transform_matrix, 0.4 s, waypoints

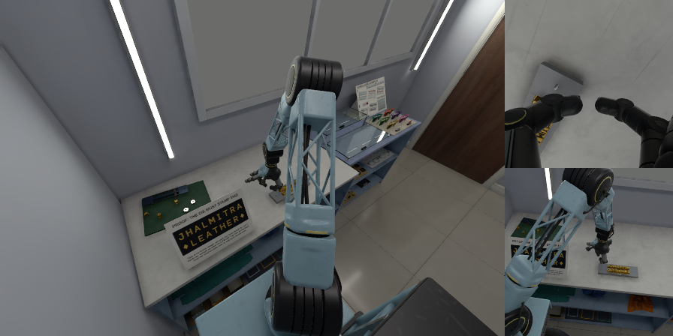R 607 -303 868, 3 1 -100, 87 50 3, 16, tips 0 -20 158, 30 124 157, 0 18 161, -30 124 158. Base. Camera 11 161 1731, 62 -37 -69, -52 -86 0
matrix: -0.499 0.866 0.030 0.607 0.866 0.499 0.008 -0.303 -0.008 0.030 -1.000 0.868; gripper: 0.016; thumb: 0.000 -0.020 0.158; index: 0.030 0.124 0.157; middle: 0.000 0.018 0.161; ring: -0.030 0.124 0.158
base: 0.000 0.000 0.000

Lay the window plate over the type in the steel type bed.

matrix: -0.933 0.359 0.014 0.682 0.359 0.933 0.016 -0.197 -0.008 0.020 -1.000 0.868; thumb: 0.000 -0.021 0.158; index: 0.030 0.124 0.158; middle: 0.000 0.017 0.161; ring: -0.030 0.125 0.157
